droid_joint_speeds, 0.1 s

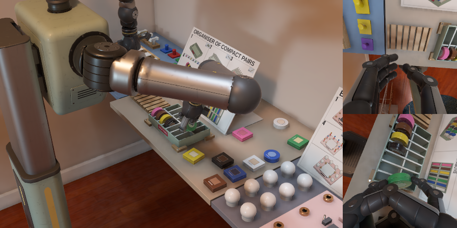R joints 80 48 -103 122 -47 -13 127, 436 -71 92, 12 45 -88, 87 39 31, 48, tips 0 -34 139, 23 -44 48, 0 32 148, -23 -45 45. L joints 116 59 -125 129 -73 2 -113, 405 292 166, 0 0 -100, 1 -100 0, 10, tips 0 15 145, 23 -13 147, 0 -13 147, -23 -13 146. Torso joints 775. Base. Camera -323 -1212 1020, 43 72 -55, 85 -53 -3

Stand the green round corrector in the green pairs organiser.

[-0.51, 0.30, 0.19, -0.05, 0.71, 0.45, 0.28, 0.74, 0.000, 0.000, 0.000, 0.000, 0.000, 0.000, 0.000, 0.000, 0.000, 0.000, 0.000, 0.000, 0.00, 0.00, 0.00, 0.00, 0.00, 0.00, 0.00, 0.92, 0.000, 0.000, 0.000, 0.000, 0.000, 0.000, 0.000, 0.000, 0.000, 0.000, 0.000, 0.000, 0.000, 0.000, 0.000, 0.00]
